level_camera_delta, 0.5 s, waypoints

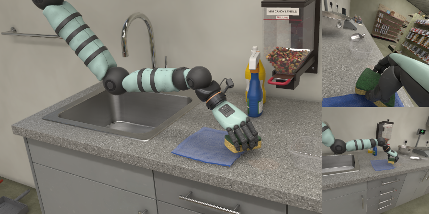R 201 592 1129, 31 95 3, 42 -11 -90, 47, tips 15 11 124, 23 73 126, 5 73 126, -13 68 122, -32 68 110. Base. Camera 1551, -4 38 93, 100 10 0

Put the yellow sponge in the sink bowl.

R441482577501496499485t499507500i500497499m500499499r500498500l500499500 B500500500
